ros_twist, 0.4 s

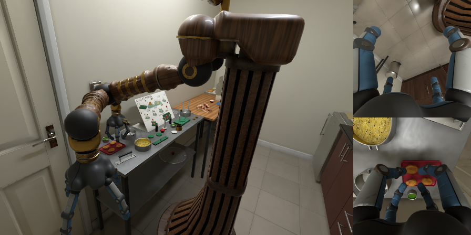R 644 -3 84, 0 0 -100, 84 54 0, 51, tips 0 -34 179, 35 0 179, 0 36 179, -36 0 179. L 289 588 239, 0 0 -100, 0 -100 0, 195, tips 0 110 179, 110 0 179, 0 -110 179, -110 0 179. Base. Camera -58 900 731, 27 -88 -40, -94 -32 6

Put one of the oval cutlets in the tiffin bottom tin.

right_twist: {linear: {x: 0.000, y: -0.003, z: -0.027}, angular: {x: 0.00, y: 0.00, z: 0.02}}
right_gripper: {position: 0.036}
right_thumb: {thumb_x: 0.000, thumb_y: 0.010, thumb_z: -0.004}
right_index: {index_x: -0.014, index_y: 0.000, index_z: -0.005}
right_middle: {middle_x: 0.000, middle_y: -0.015, middle_z: -0.007}
right_ring: {ring_x: 0.015, ring_y: 0.000, ring_z: -0.007}
left_twist: {linear: {x: 0.000, y: 0.000, z: 0.000}, angular: {x: 0.00, y: 0.00, z: 0.00}}
left_gripper: {position: 0.195}
left_thumb: {thumb_x: 0.000, thumb_y: 0.000, thumb_z: 0.000}
left_index: {index_x: 0.000, index_y: 0.000, index_z: 0.000}
left_middle: {middle_x: 0.000, middle_y: 0.000, middle_z: 0.000}
left_ring: {ring_x: 0.000, ring_y: 0.000, ring_z: 0.000}
cmd_vel: {linear: {x: 0.000, y: 0.000}, angular: {z: 0.000}}
